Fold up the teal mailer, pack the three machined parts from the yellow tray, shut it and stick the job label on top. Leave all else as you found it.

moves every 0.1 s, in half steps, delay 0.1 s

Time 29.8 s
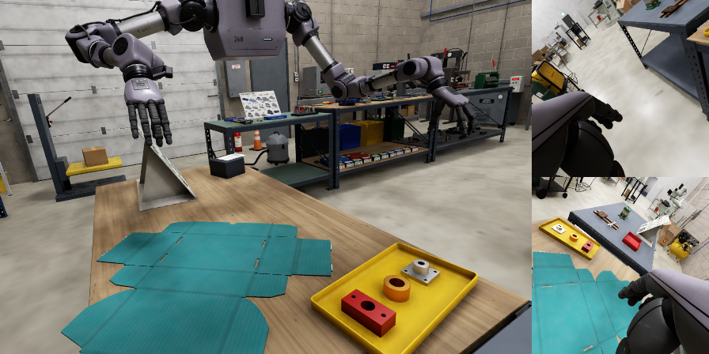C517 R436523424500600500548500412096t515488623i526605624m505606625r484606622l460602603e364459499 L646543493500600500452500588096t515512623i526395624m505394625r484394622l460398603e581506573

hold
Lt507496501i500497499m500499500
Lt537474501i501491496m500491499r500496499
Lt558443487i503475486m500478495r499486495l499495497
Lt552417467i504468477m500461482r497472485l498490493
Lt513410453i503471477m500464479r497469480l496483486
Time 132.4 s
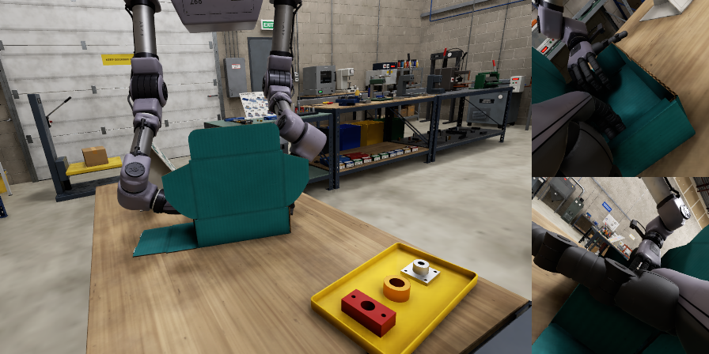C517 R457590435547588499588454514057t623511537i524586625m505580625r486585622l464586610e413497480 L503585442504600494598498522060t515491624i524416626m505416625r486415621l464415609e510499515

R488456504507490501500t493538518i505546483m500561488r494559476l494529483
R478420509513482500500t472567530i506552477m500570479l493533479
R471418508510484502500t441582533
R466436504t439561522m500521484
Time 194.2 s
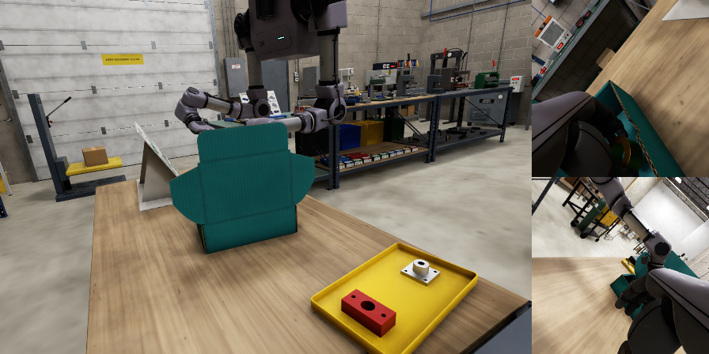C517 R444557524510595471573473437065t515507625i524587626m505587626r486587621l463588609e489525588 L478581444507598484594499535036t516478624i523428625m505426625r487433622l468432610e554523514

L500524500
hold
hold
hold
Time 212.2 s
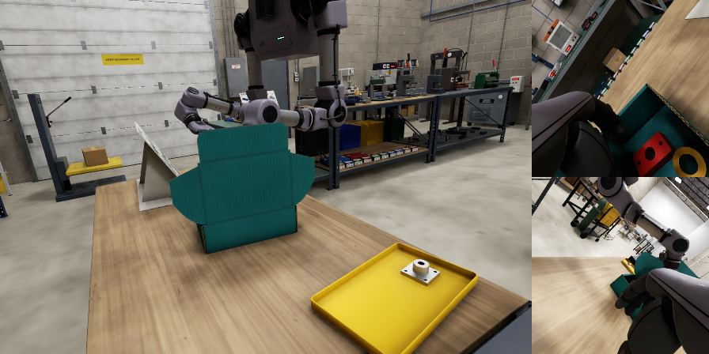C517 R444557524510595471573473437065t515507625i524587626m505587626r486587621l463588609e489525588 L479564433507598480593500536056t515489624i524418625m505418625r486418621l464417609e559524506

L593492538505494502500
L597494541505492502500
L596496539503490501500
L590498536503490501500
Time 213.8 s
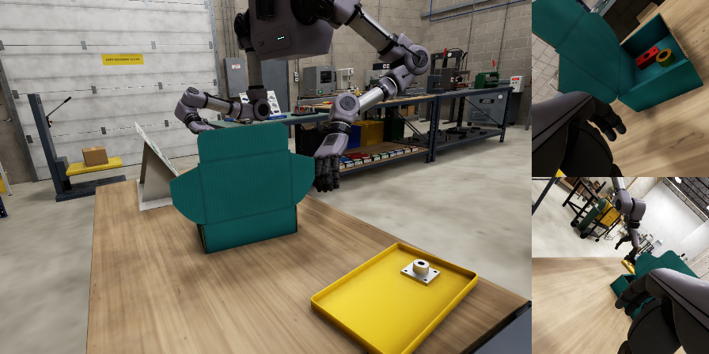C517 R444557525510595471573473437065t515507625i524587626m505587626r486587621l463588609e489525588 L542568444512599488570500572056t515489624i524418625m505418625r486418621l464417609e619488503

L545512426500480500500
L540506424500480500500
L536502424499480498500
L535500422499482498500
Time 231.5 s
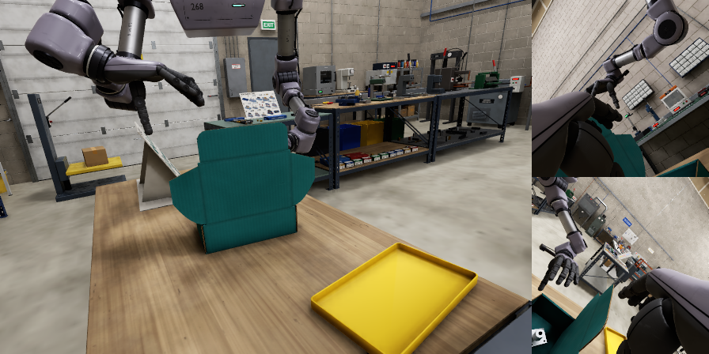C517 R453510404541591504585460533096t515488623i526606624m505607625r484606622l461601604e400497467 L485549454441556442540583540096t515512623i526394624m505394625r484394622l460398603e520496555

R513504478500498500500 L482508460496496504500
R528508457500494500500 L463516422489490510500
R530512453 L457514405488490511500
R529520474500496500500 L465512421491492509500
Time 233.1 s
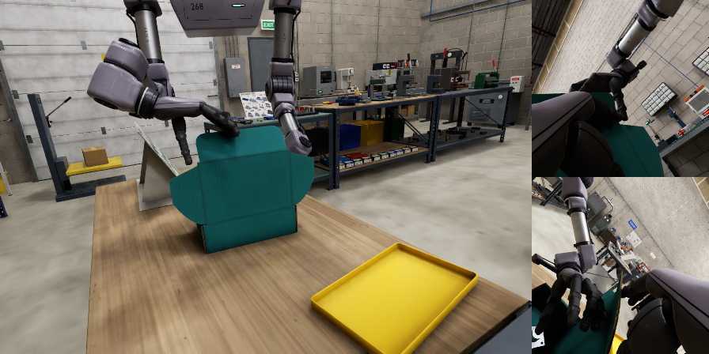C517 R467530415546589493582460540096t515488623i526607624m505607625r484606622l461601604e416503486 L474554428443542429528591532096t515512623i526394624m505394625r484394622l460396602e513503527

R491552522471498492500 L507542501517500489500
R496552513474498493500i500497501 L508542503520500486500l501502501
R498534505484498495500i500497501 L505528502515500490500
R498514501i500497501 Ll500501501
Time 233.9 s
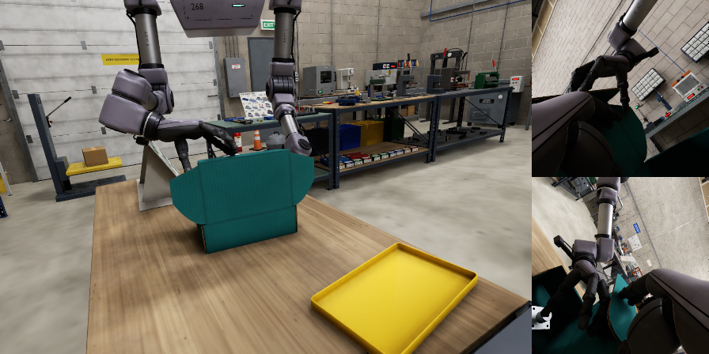C517 R466540418553582477579463549096t515488623i526605624m505607625r484606622l461601604e413504494 L476564429447554434535584542096t515512623i526394624m505394625r484394622l461399604e513503527

R499502498 Ll500499500
hold
hold
Ll500501501
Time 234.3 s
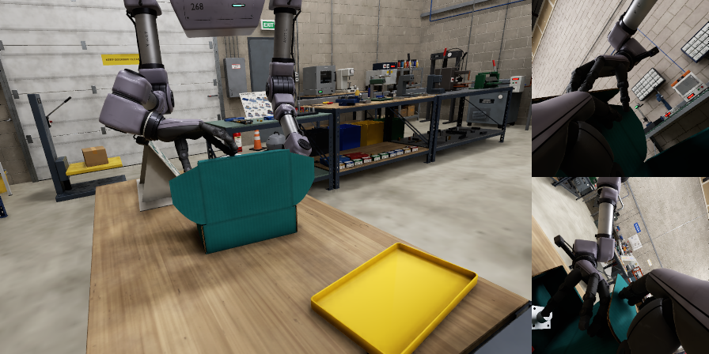C517 R466540418553582477579463548096t515488623i526605624m505607625r484606622l461601604e413504494 L476564429447554435535584542096t515512623i526394624m505394625r484394622l460399603e513503527

Ll500500501
Ll500499499
hold
hold
Ll499497498
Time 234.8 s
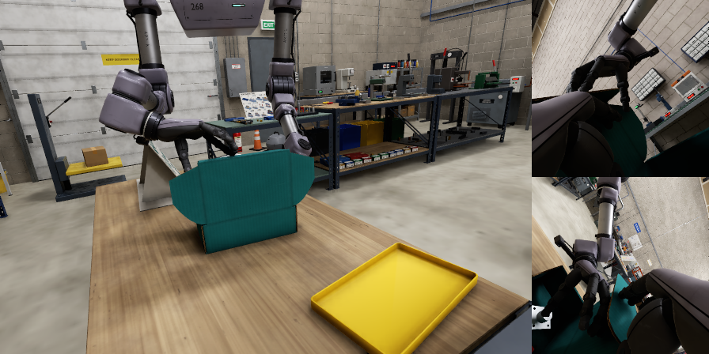C517 R466540418553582477579463548096t515488623i526605625m505607625r484606622l461601604e413504494 L476564429447554435535584542096t515512623i526394624m505394625r484394622l460398603e513503527

Ll499496498
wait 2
Ri500499500 Ll500501500
Ll501503501
R498486492507500505500 L513494509504504498500
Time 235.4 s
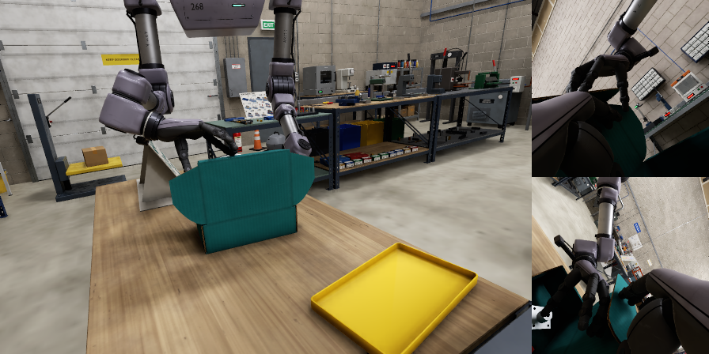C517 R466540418553582477579463548096t515488623i526605625m505607625r484606622l461601604e413504494 L476564429447554435535584542096t515512623i526394624m505394625r484394622l460397602e513503527

R495458482520500508500 L533490530508510494500l500500499
R492446475525500510500 L549488545512514489500l500501501
R484454477520498508500i500503499 L554488545512514489500l500499500
R475474481513498504500 L558488540512512489500l500498500
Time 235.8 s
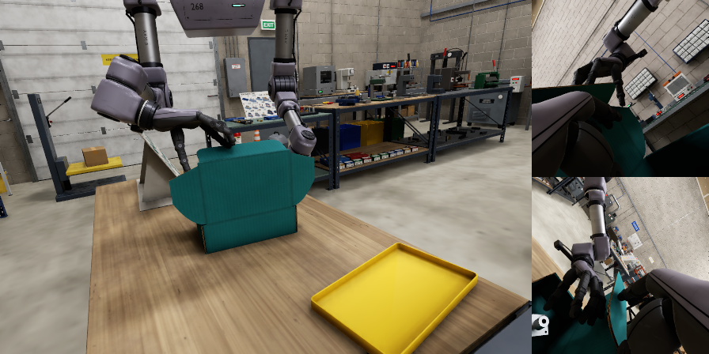C517 R464532415548587488581461543096t515488623i525601626m505607625r484606622l461601604e412503485 L483562436446561443542579544096t515512623i526394624m505394625r484394622l460398603e517502537

R464490487 L566490538512514487500l500499500
R452498488 L576492540512514485500
R441500489 L579492541512514485500
R432500489 L581490540512514485500
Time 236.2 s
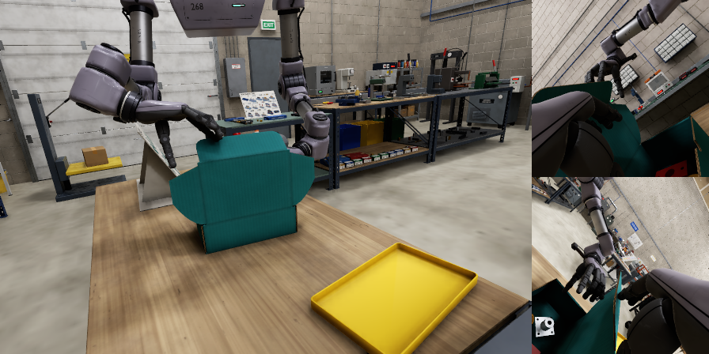C517 R456530412547588492582461542096t515488623i526603625m505607625r484606622l461601604e401501481 L498560445447572455555570547096t515511623i526394624m505394625r484394622l460397603e530499545

R426502490i500503499 L582490539513514482500
R426502490 L576492536513514482500
R430502490 L570492532512512483500
R441500489 L561490528510512484500
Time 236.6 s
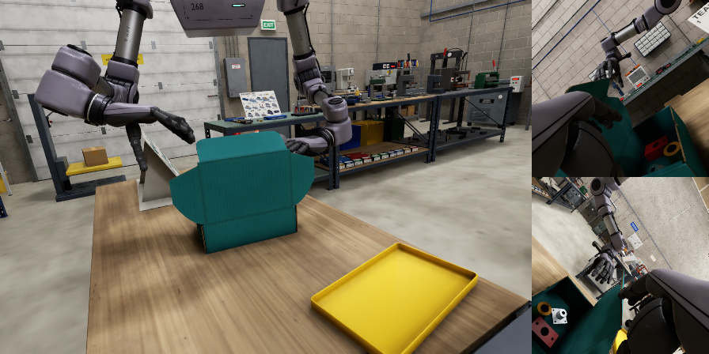C517 R442530410547588492582460542096t515488623i526605624m505607625r484606622l461601604e388498479 L514558454452581466566559547096t515512623i526394624m505394625r484394622l460398603e542496549

R450500489i500499500 L552490523510510484500
R461502488i500499500 L539492516509508482500
R469506487498502501500 L531494509506508481500
R475510486495504503500 L528494502504506482500
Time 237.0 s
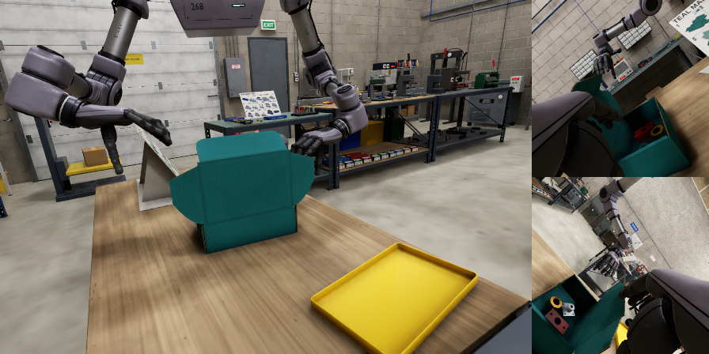C517 R431530407547588492581460542096t515488623i526605624m505607625r484606622l461601604e379494477 L525557459460589476576546545096t515512623i526394624m505394625r484394622l460398603e553491551

R479512486493504504500 L528494497502504481500
R480516488491504504500 L528496493496504479500
R481522485489506505500 L528498488494504479500
R483526484487508505500 L528500484491502478500
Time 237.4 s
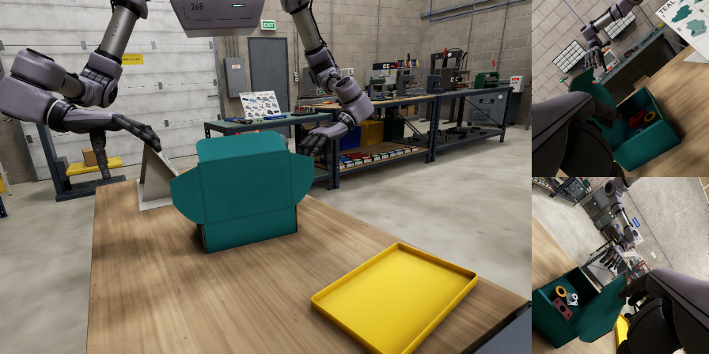C517 R426533404545588487583464542096t515488623i526605624m505607625r484606622l461601604e376492476 L532556459473594479584534543096t515512623i526394624m505394625r484394622l460398603e556490552

R485528483483508506500 L528500479488500477500
R487532484482508509500 L529502477486500476500
R491536482479508508500 L531504473483502475500
R493538481479508508500 L531504469480500474500
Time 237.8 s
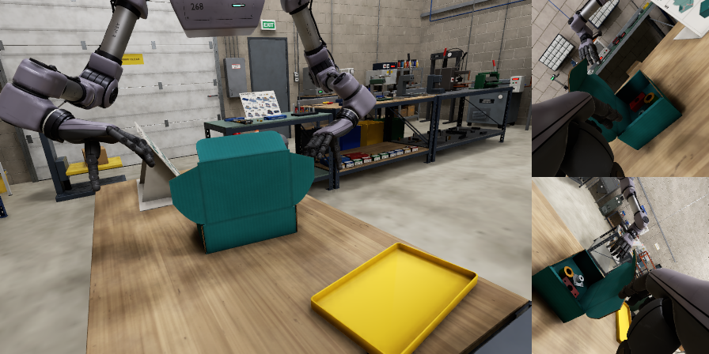C517 R422540399539588472588474541096t515488623i526605624m505607625r484606622l461601604e376493479 L540556454491595470590521539096t515512623i526394624m505394625r484394622l460398603e555491551

R497540481478510509500 L530504467478500473500
R502544481474510511500 L530506462475500472500
R505546479474508511500 L531506460474500475500
R509546478475508513500 L529506456472502476500
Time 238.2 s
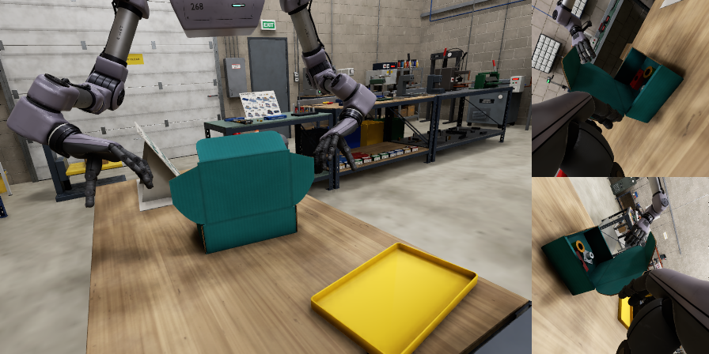C517 R421549394531583454592487538096t515488623i526605624m505607625r484606622l461601604e381496483 L548557446509589454593509536096t515512623i526394624m505394625r484394622l460398603e551493550

R512548476473508513500 L530506453471502474500
R512538483480506510500 L523504466478500479500
R506516495491504504500 L509502487
hold
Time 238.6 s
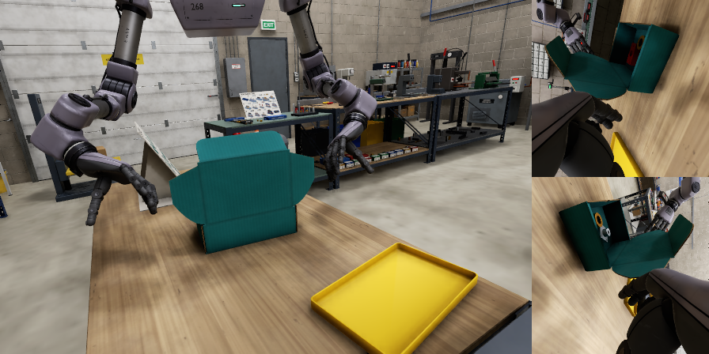C517 R423557390523577441594499535096t515488623i526605624m505607625r484606622l461601604e387499485 L554558438522578441594500535096t515512623i526394624m505394625r484394622l460398603e549495547

hold
R503500501 L497500499
R513500509 L479500497
R525500519 L462500495
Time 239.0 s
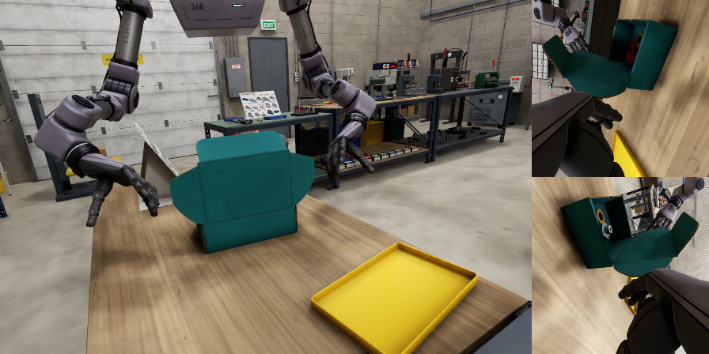C517 R423558389522577440594500534096t515488623i526605624m505607625r484606622l461601604e388499485 L554558437522577440594500535096t515512623i526394624m505394625r484394622l460398603e548495547

R530500519 L459500494
R527500513 L466500495
R521500519 L472498503
R509502531 L475500517
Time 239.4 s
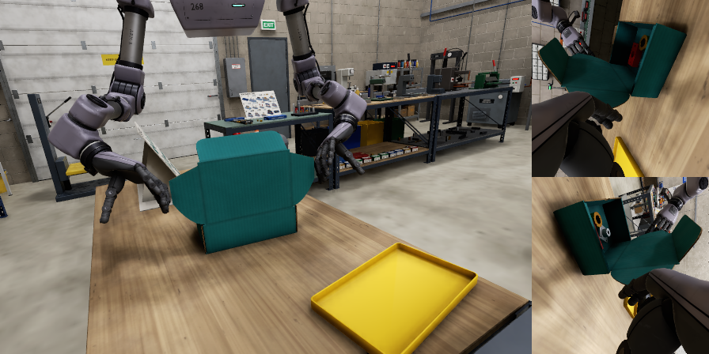C517 R429557393522577440594500534096t515488623i526605624m505605626r484606622l461601604e392501490 L545557436522577440594500535096t515512623i526394624m505396626r484394622l460398603e538498547

R506502539 L473502527m500495499
R506502539m500509498 L470504529500500500500m500491498
R508504538m500513497 L468504525m500487497
R513504538m500515497 L467504523m500486497
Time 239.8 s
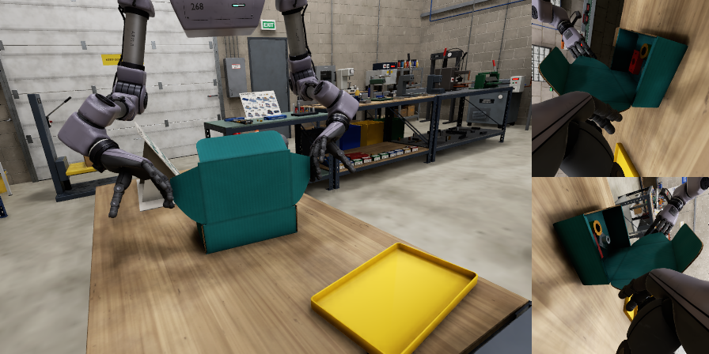C517 R430557401522577440594499534096t515488623i526605624m505599627r484606622l461601604e391501498 L540557441521577439594501534096t515512623i526394624m505401627r484394622l460398603e533497552

R520500535m500512497 L465500515m500489497
R528496529m500509498 L462496505m500492498
R531492518 L464494496m500495498
R534490510m500503499 L468492489m500497499
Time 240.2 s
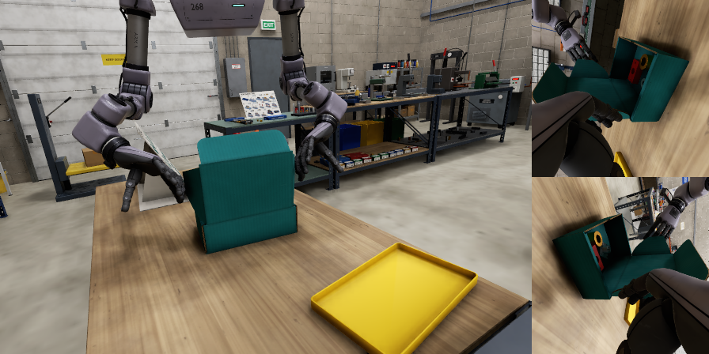C517 R433558407522577440594500534096t515488623i526605624m505610624r484606622l461601604e393501503 L533557444522577440594500535096t515512623i526394624m505390624r484394622l460398603e525497553

R533490504m500501500 L472490485m500499499
R530490501m500499500 L478490482m500500499
R524492499 L481492485m500501500
R517496498m500499500 L486496489
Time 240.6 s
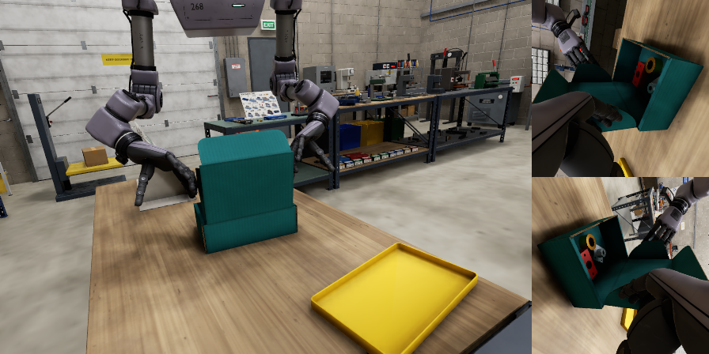C517 R440556409522577440594500534096t515488623i526605624m505610625r484606622l461601604e400503506 L527556441522577440594500535096t515512623i526394624m505391624r484394622l460398603e516498550

R501496493508500503500 L503498496508500503500m500499501
R487496487516500505500 L518496500516500505500m500499501
R480496483524500508500 L528494497524500508500
R478496484530500510500 L526496498530500512500
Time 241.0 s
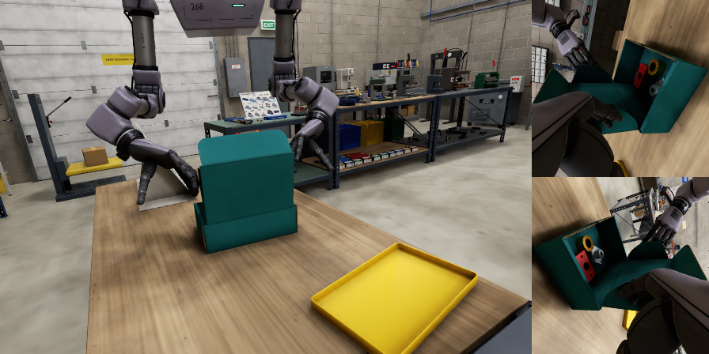C517 R440555408520581444594500534096t515488623i526605624m505608625r484606622l461601604e402503502 L527555440521580444594500535096t515512623i526394624m505392625r484394622l460398603e516499547

R487492484532500511500m500500501 L521494494532500511500m500501500
R497492486532500511500 L512494489532500511500m500501500
R504494487530500512500m500499500 L506492486530500512500
R506494486530500512500 L505492484532500511500
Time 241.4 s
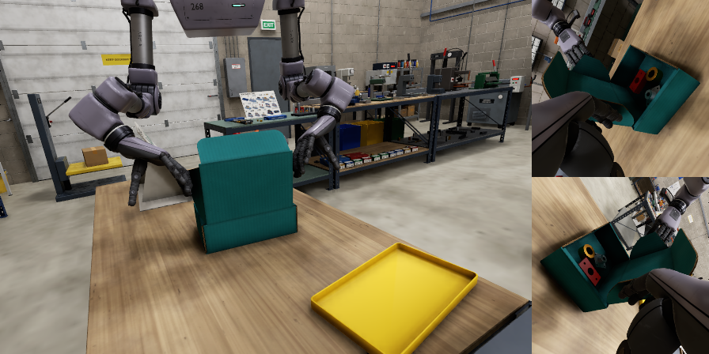C517 R437554405514592464594500535096t515488623i526605624m505608626r484606622l461601604e404503491 L531554440513592464594500534096t515512623i526394624m505393625r484394622l460398603e526501539

R509492482532500511500 L505492479532500511500
R510492479532500511500 L503492479530500512500m500501500
R506494486520500508500 L503494487519500506500
L501498497
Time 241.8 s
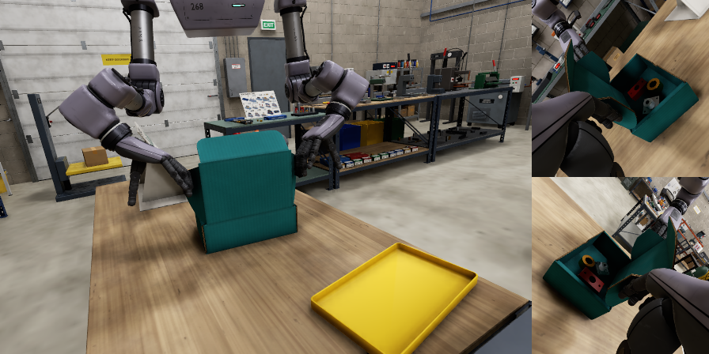C517 R439553402505599487594500535096t515488623i526605624m505607625r484606622l461601604e411501477 L532553436505599486594500534096t515512623i526395624m505393625r484394622l460398603e531503525

Rm500499500 L498502505503500501500
R501500502
hold
hold
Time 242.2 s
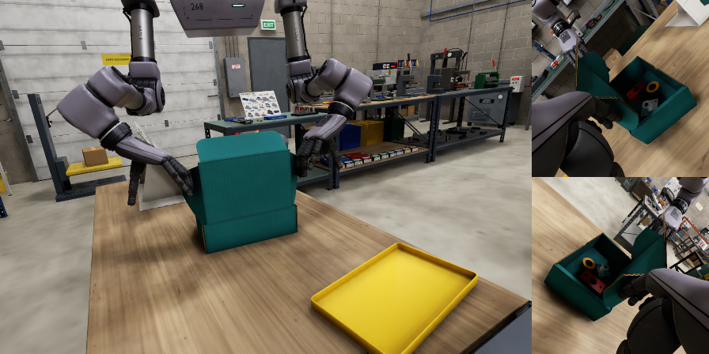C517 R439552402504599489594500535096t515488623i526605624m505606625r484606622l461601604e412501475 L532552436504599490594500534096t515512623i526395624m505394625r484394622l460398603e531503523

Lm500501500r500498499l500499499
Lm500514501r499486494l499495497
Lm500515501r499486494l499496497
Ri500501500 Lm500515501r499486494
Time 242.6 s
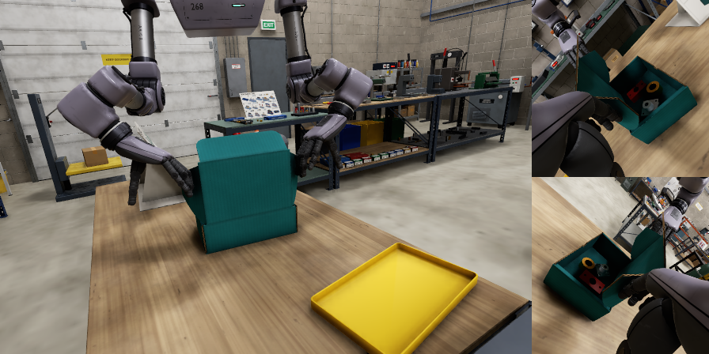C517 R439552402504599489594500535096t515488623i526605624m505606625r484606622l461601604e412501475 L532552436504599490594500534096t515512623i526395624m505401626r483387619l460396602e531503523

Lm500515499r499487492l499496497
Lr499487492l499494495
Lr499487491l498493495
Lr499488491l499494495
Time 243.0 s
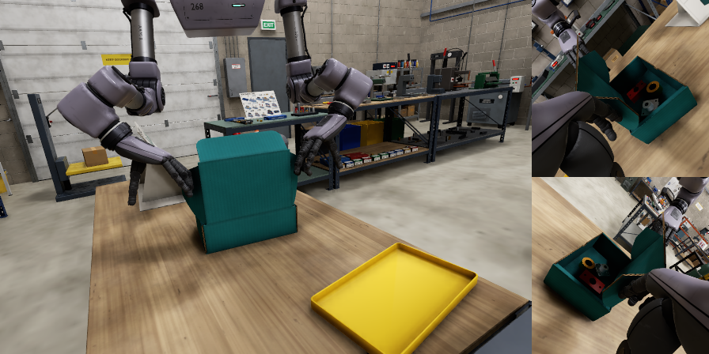C517 R439552402504599489594500535096t515488623i526606624m505606625r484606622l461601604e412501475 L532552436504599490594500534091t515512623i526395624m505418625r481370610l459390597e531503523

Lr499490491l499494494
Lr499492493
Lr499495495
Ll499496496
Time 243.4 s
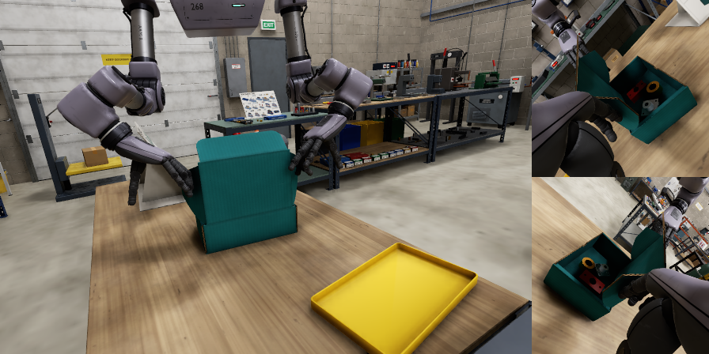C517 R439552402504599489594500535096t515488623i526606624m505606625r484606622l461601604e412501475 L532552436504599490594500534090t515512623i526395624m505419625r480356599l457386594e531503523

hold
Ri500496501m500492500r499509497l499505497 Ll499496496
Rm500485501r499514494 Ll499496496
Rm500485501r499514494
Rm500486500r499514493l499504497 Ll499497496
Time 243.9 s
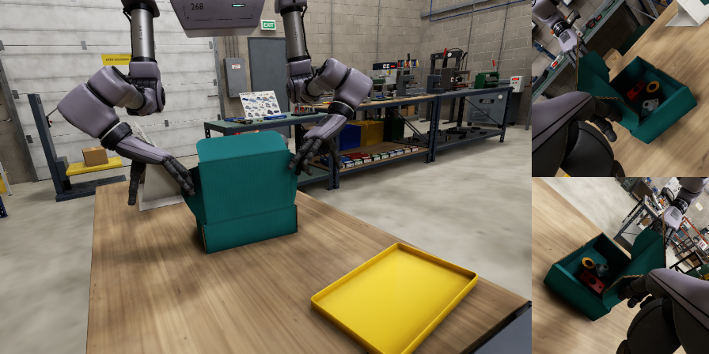C517 R439552402504599489594500535096t515488623i526602625m505599625r483614619l460604602e412501475 L532552436504599490594500534090t515512623i526395624m505419625r480356598l457382590e531503523

Rm500487499r499513492l499504497 Ll499497496
Rr499513491l499504497 Ll499497496
Rr499512490l499504497
Rr499511491l499504497 Ll499497496
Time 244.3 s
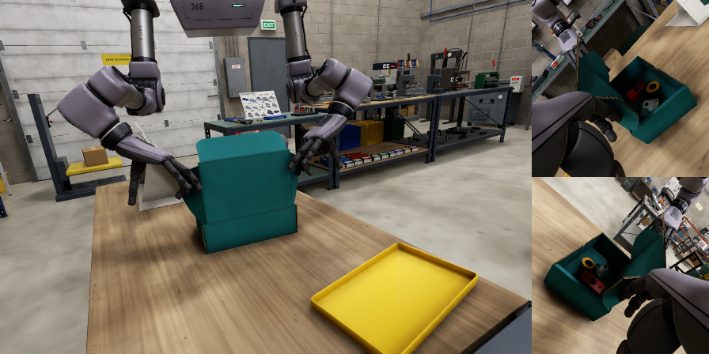C517 R439552402504599489594500535089t515488623i526601625m505582625r481631610l459606601e412501475 L532552436504599490594500534090t515512623i526395624m505419625r480356598l456380588e531503523

Rl499504497 Ll499497496
Rr499505496l499504497 Ll499497496
Rr500504496l499504497 Ll499497496
Rl499504497 Ll499497496
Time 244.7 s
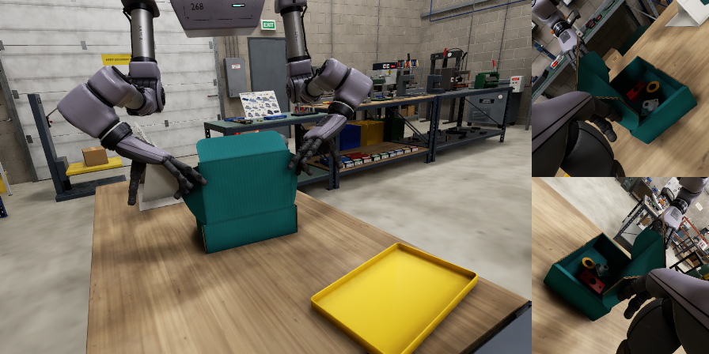C517 R439552402504599489594500535088t515488623i526601625m505581625r480642600l459609598e412501475 L532552436504599490594500534090t515512623i526395624m505419625r480356598l456378586e531503523

Rl499504496
R503500501l499504496 L497498499l500499498
R514494506l499504496 L486494498500498500500
R529488512 L473488496
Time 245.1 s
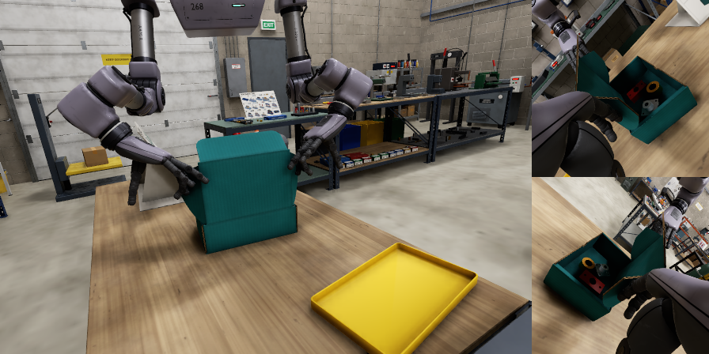C517 R440552402504599489594500535088t515488623i525601626m505581625r480644597l458613596e413501475 L532552436504599490594500534090t515512623i526395625m505419625r480356598l455376584e530503522

R534490514i500501500 L466492495l500498497
R530498514l499504496 L468496494497500499500
R514502520494500496500 L476502505492500497500
R502506530486500494500m500504501l499504496 L481506521487500496500
